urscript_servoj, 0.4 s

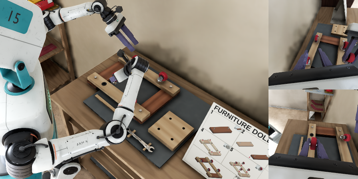R joints 75 -8 -58 58 -88 86 -55, 450 201 149, -28 60 -75, 90 43 1, 28. L joints 84 69 -65 95 -84 69 -10, 582 323 226, 54 -38 -75, -58 -82 0, 48. Torso joints 296. Base. Camera 250 -740 1076, 21 66 -73, 96 -29 1
servoj([1.3167, -0.1382, -1.0074, 1.0110, -1.5280, 1.4979, -0.9546]) # right
rq_move(200) # right
servoj([1.4720, 1.2026, -1.1279, 1.6556, -1.4601, 1.2073, -0.1719]) # left
rq_move(160) # left
set_torso([0.296])
set_base([0.000, 0.000, 0.0000])

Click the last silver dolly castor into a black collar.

servoj([1.2723, -0.1739, -1.0452, 1.0002, -1.5433, 1.4674, -0.9884]) # right
rq_move(220) # right
servoj([1.4713, 1.2035, -1.1276, 1.6561, -1.4593, 1.2063, -0.1725]) # left
set_base([0.000, 0.000, 0.0004])
